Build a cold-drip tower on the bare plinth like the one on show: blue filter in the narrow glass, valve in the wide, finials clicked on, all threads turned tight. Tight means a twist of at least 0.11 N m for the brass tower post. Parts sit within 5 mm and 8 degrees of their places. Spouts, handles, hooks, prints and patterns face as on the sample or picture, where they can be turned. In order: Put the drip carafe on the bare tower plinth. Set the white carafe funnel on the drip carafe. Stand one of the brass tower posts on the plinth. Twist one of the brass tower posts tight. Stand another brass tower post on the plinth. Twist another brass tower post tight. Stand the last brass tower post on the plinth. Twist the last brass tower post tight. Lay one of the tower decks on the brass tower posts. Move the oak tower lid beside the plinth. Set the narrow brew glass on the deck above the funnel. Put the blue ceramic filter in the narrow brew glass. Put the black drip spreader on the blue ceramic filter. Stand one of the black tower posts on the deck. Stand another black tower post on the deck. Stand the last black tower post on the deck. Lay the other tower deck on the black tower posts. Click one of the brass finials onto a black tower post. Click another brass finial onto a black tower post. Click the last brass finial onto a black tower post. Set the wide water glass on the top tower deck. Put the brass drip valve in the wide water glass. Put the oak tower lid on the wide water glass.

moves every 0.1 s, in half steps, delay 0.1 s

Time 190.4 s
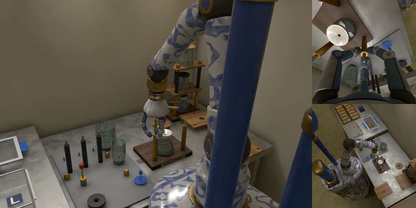C525 R503633461500600499460499408017t500485646i513509647m485509647e538513414

R500500500501412498500t500499500m504497500
R500500500498442499500t500505498i493496497m506497497
R500500500498490499500t500509495i487492493m512495493
R500500500500538500500t500513493i482490490m516493490
R500498500501576503500t500508496i489493494m511496494
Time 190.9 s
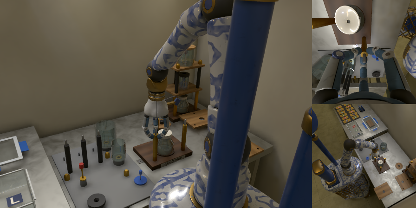C525 R503633461501600499491499400013t500486646i513507646m487507646e538514415

R500498500501600503500t500508496i488494494m511495494
R500498500499606502500t500509496i486493493m512494493
R500498500499610502500t500511495i484492492m514493492
R500498500500610500500i484492491m514492491
R498498499500610500500
